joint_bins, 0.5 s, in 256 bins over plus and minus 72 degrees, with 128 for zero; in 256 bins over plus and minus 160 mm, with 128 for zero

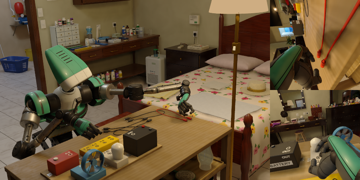R joints 69 36 -23 115 -142 68 -109, 679 -116 125, 42 66 -63, 91 -32 27, 12, tips 17 28 106, 18 66 108, 6 43 74, -10 40 66, -21 39 60. L joints 118 19 91 49 -37 -110 -165, 677 532 31, 77 -1 -64, 1 100 -1, 12, tips 17 -28 106, 18 -66 107, 6 -44 74, -10 -40 66, -21 -39 60. Torso joints 60. Camera 1944 -902 815, -74 59 -31, 64 77 -5

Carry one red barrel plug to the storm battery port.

128 128 128 128 128 128 128 31 128 128 128 128 128 128 128 128 128 128 128 128 128 128 128 124 131 130 123 130 132 128 31 128 128 128 128 128 128 128 128 128 128 128 128 128 128 128 128
